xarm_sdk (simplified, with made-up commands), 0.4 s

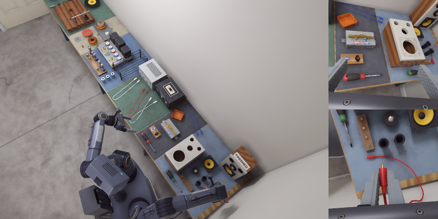R 518 -205 301, 3 22 -98, 100 5 4, 12. L 209 358 388, 76 -24 -61, -5 -95 31, 110. Base. Camera 129 -235 1779, 21 40 -89, 92 -40 4
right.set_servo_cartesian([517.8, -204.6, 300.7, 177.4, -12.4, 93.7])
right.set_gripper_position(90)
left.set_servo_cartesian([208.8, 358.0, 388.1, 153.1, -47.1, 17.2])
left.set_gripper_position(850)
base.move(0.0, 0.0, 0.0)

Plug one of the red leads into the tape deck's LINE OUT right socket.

right.set_servo_cartesian([522.3, -202.2, 351.0, 175.9, -17.7, 77.5])
right.set_gripper_position(0)
left.set_servo_cartesian([208.8, 357.8, 388.1, 153.1, -47.2, 17.2])
